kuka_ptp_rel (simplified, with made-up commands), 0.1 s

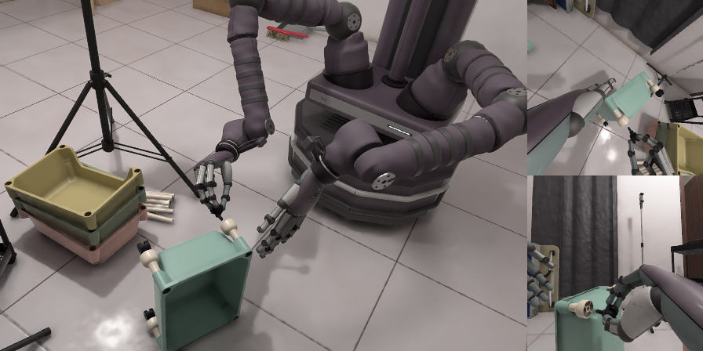R joints 25 62 23 105 -26 -58 6, 746 -128 314, 62 56 -54, 76 -29 58, 16, tips 15 26 139, 24 57 140, 6 57 140, -9 37 57, -23 36 52. L joints 29 71 57 72 113 -41 -84, 734 -24 397, 6 -88 -48, -63 -41 66, 31, tips 62 -118 82, 27 -159 110, 4 -170 117, -18 -159 115, -41 -135 97. Torso joints 5. Camera 1334 326 1024, -67 -38 -63, -57 82 11

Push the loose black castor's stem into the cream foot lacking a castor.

R: PTP_REL {A1 0.35, A2 0.02, A3 -0.03, A4 -0.28, A5 -1.64, A6 0.68, A7 1.09}
R: GRIP(1.1)
L: PTP_REL {A1 -1.13, A2 1.90, A3 -0.38, A4 -2.59, A5 0.01, A6 0.16, A7 -1.16}
L: GRIP(31.5)
